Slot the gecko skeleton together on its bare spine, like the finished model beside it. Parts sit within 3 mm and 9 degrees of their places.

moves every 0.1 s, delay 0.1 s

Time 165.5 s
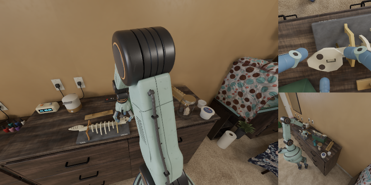C536 R473631365500600500411500545061t500463646i535521647m468519646e499514304 E436536

R498500500500496500500t500504500i491494500m504498500
R498499500500496500500t500509500i492495500m508495500
R498499500500496500500t500504500i496497500m504498500
R497499500500496500500t500509500i495498500m504498500
R497500499500495500500t500504500i495498500m504497500
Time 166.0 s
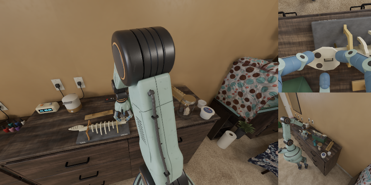C536 R472631365500600500407500537038t500474646i524514647m477514646e499514304 E436536

R498500499500495500500t500504500i496498500
R498499500500496500500t500504500i496497500m504497500
R498499500500497500500i496497500m504498500
R499500500500498500500t500502499i496497498m504498498
Rt500501500i498499500m502499500
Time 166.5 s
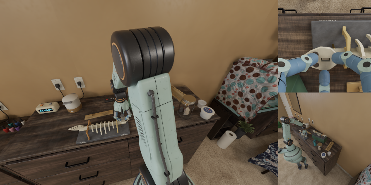C536 R471631365500600500405500531025t500480646i518510647m482510647e498514304 E436536

R500502500t500502500i496498499m503498499
R500505500t500505498i493496497m507496497
R500507500t500499500i501500500m499501500
R500507500t500498501i502502501m498501501
R500506500m497502502
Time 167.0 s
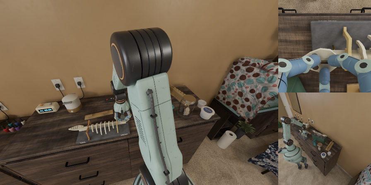C536 R471633365500600500405500531017t500483645i513507645m486508645e498515305 E436536

R500506500t500500501i499500500m500500501
R500505500t500504499i495497498m505497498
Rt500507497i491494496m509494496
R499500500i492495496
R499496500t500504499i495497498m504498498
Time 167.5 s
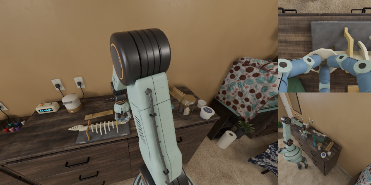C536 R471634365500600500405500531008t500486644i511506644m491505643e497515306 E436536

R500495501t500494503i507504503m492505504
hold
R500499500
Ri503502501
R500498500
